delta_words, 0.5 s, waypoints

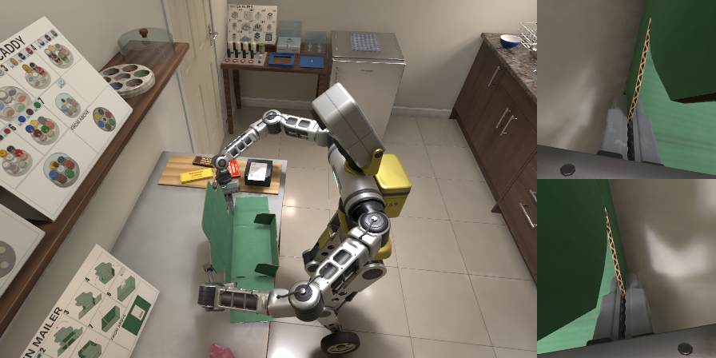R -163 1112 931, 19 85 -49, -98 20 -2, 2. L -146 1114 561, 14 85 51, 98 -20 7, 2. Base. Camera 1156, 0 71 71, 100 0 0

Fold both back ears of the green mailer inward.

R near 4 tipaway 3 cw 16 tipleft 6 close 2 L right 7 up 2 away 3 tipnear 3 ccw 18 tipleft 6 close 2 B500500500
